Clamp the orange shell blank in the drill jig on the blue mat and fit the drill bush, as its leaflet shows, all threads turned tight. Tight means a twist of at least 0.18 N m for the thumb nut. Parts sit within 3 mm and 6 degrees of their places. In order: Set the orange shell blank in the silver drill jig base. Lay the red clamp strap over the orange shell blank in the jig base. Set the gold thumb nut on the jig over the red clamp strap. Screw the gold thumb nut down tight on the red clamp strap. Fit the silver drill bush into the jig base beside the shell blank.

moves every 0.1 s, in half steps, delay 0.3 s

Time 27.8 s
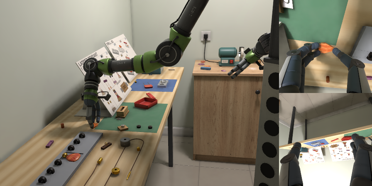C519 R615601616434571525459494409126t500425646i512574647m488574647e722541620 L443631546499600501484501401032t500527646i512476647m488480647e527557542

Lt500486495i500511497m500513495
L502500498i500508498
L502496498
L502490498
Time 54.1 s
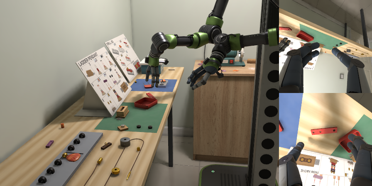C519 R509616637488599494529498404115t500433646i512565647m488565647e596559672 L555601572429571497513510401032t500525645i512476647m488476646e670537559

hold
hold
hold
hold
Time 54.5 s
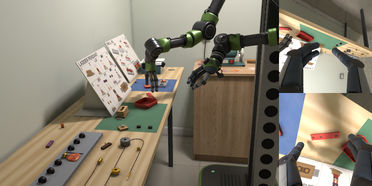C519 R508621637500600500529500404115t500433646i512565647m488565647e586553666 L556601572429571497513510401032t500525645i512476647m488476646e670537559

hold
hold
R500498502 L502498504
hold
hold
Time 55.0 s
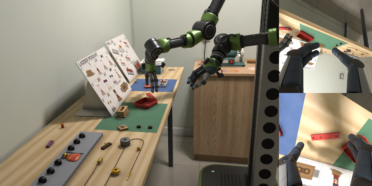C519 R508621637500600500529500404115t500433646i512565647m488565647e586553666 L556601572429571498513510401032t500525645i512476647m488476646e670537559

hold
R502510502
R500524502
R500538502
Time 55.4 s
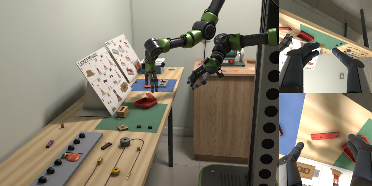C519 R508621637500600500529500404115t500433646i512565647m488565647e586553666 L556601572429571497513510401032t500525645i512476647m488476646e669537558

R500546502
R502542502
R502534502
R502522502
